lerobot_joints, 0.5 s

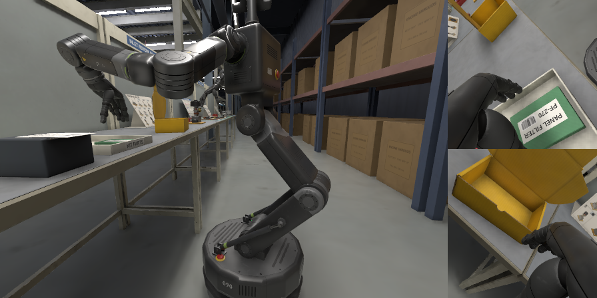R joints 41 64 -31 127 71 -76 15, 402 -234 983, 0 0 -100, 82 57 0, 96, tips 15 -10 124, 21 102 126, 4 104 125, -13 104 122, -27 102 103. L joints -15 60 37 95 99 -98 -71, 299 494 919, 0 0 -100, -40 92 0, 96, tips 15 12 123, 21 -105 124, 4 -106 126, -13 -107 121, -28 -105 102. Torso joints 301. Base. Camera -385 907 938, 51 -84 -18, -86 -51 -2
{"right_j1.pos": 41.3, "right_j2.pos": 63.8, "right_j3.pos": -30.6, "right_j4.pos": 127.2, "right_j5.pos": 70.6, "right_j6.pos": -75.6, "right_j7.pos": 15.1, "right_grip.pos": 100, "right_thumb_x.pos": 15.2, "right_thumb_y.pos": -9.7, "right_thumb_z.pos": 123.8, "right_index_x.pos": 21.0, "right_index_y.pos": 101.5, "right_index_z.pos": 125.6, "right_middle_x.pos": 3.9, "right_middle_y.pos": 103.6, "right_middle_z.pos": 125.3, "right_ring_x.pos": -12.8, "right_ring_y.pos": 104.2, "right_ring_z.pos": 122.0, "right_little_x.pos": -27.4, "right_little_y.pos": 102.3, "right_little_z.pos": 103.4, "left_j1.pos": -14.9, "left_j2.pos": 60.4, "left_j3.pos": 36.5, "left_j4.pos": 95.4, "left_j5.pos": 98.8, "left_j6.pos": -97.7, "left_j7.pos": -70.7, "left_grip.pos": 100, "left_thumb_x.pos": 15.0, "left_thumb_y.pos": 12.3, "left_thumb_z.pos": 123.0, "left_index_x.pos": 21.5, "left_index_y.pos": -105.3, "left_index_z.pos": 124.4, "left_middle_x.pos": 3.8, "left_middle_y.pos": -106.2, "left_middle_z.pos": 125.6, "left_ring_x.pos": -12.5, "left_ring_y.pos": -106.7, "left_ring_z.pos": 121.4, "left_little_x.pos": -28.0, "left_little_y.pos": -104.7, "left_little_z.pos": 102.0, "t1.pos": 300.6, "forward.pos": 0.0, "left.pos": 0.0, "turn_left.pos": 0.0}

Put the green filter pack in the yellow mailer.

{"right_j1.pos": 41.3, "right_j2.pos": 63.8, "right_j3.pos": -30.5, "right_j4.pos": 127.2, "right_j5.pos": 70.6, "right_j6.pos": -75.6, "right_j7.pos": 15.1, "right_grip.pos": 100, "right_thumb_x.pos": 15.0, "right_thumb_y.pos": -9.8, "right_thumb_z.pos": 123.9, "right_index_x.pos": 21.1, "right_index_y.pos": 103.3, "right_index_z.pos": 125.4, "right_middle_x.pos": 3.9, "right_middle_y.pos": 103.0, "right_middle_z.pos": 125.0, "right_ring_x.pos": -12.8, "right_ring_y.pos": 103.6, "right_ring_z.pos": 121.9, "right_little_x.pos": -27.5, "right_little_y.pos": 102.8, "right_little_z.pos": 103.1, "left_j1.pos": -14.3, "left_j2.pos": 55.7, "left_j3.pos": 28.8, "left_j4.pos": 95.0, "left_j5.pos": 93.7, "left_j6.pos": -90.9, "left_j7.pos": -73.7, "left_grip.pos": 100, "left_thumb_x.pos": 15.0, "left_thumb_y.pos": 12.5, "left_thumb_z.pos": 123.6, "left_index_x.pos": 21.4, "left_index_y.pos": -104.8, "left_index_z.pos": 124.7, "left_middle_x.pos": 3.9, "left_middle_y.pos": -105.8, "left_middle_z.pos": 125.6, "left_ring_x.pos": -12.5, "left_ring_y.pos": -107.0, "left_ring_z.pos": 121.1, "left_little_x.pos": -28.0, "left_little_y.pos": -104.8, "left_little_z.pos": 102.1, "t1.pos": 300.5, "forward.pos": 0.0, "left.pos": -0.1, "turn_left.pos": 0.0}
